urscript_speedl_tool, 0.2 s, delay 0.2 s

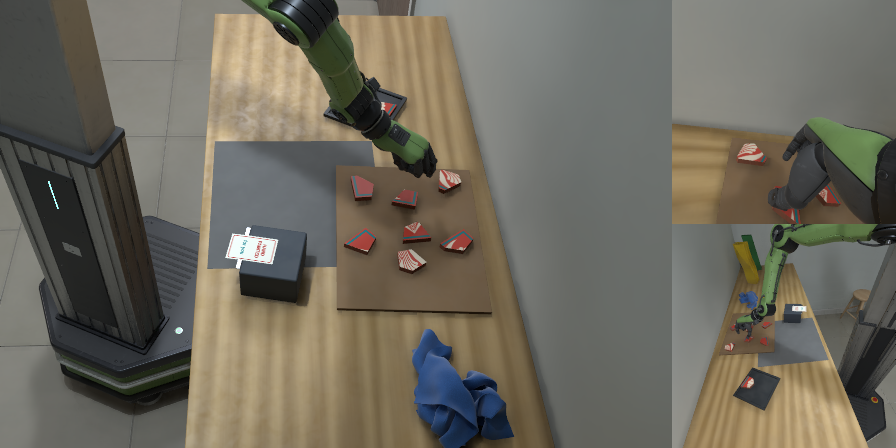R 231 1151 1118, 26 96 10, 86 -19 -47, 29, tips 15 17 125, 15 78 125, 6 43 74, -10 40 66. Base. Camera 1231, 4 77 64, 100 -6 0

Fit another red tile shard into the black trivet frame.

speedl(in_tool([-0.040, -0.005, 0.027, 0.30, 0.07, -0.01]), a=5)
rq_move(179)
set_thumb([0.000, 0.000, 0.000])
set_index([0.000, 0.000, 0.000])
set_middle([0.000, 0.000, 0.000])
set_ring([0.000, 0.000, 0.000])
set_base([0.000, 0.000, 0.00])
